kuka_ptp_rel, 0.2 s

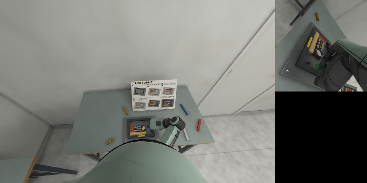R joints 28 1 102 40 -105 -117, 463 -66 82, 31 -2 -95, -3 100 -4, 4, tips 22 39 128, 24 69 131, 8 54 75, -13 51 67. Torso joints 843. Base. Head 10 50. Camera 105 14 939, 63 11 -77, 17 -99 0

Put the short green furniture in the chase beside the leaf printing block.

PTP_REL {A1 -3.58, A2 -0.19, A3 -0.18, A4 0.56, A5 -3.75, A6 0.16}
GRIP(0.5)
